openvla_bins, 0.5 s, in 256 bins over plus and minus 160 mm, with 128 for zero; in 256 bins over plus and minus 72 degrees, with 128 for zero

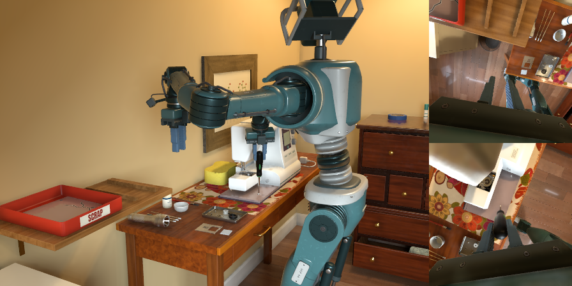R 181 55 1761, 3 89 46, 100 -7 6, 25. L -107 12 1318, 1 98 22, 48 -20 85, 24. Base. Camera 1382, -2 -98 -21

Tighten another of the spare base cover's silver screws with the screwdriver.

127 129 127 125 34 80 1 128 128 128 128 128 128 57 128 128 128
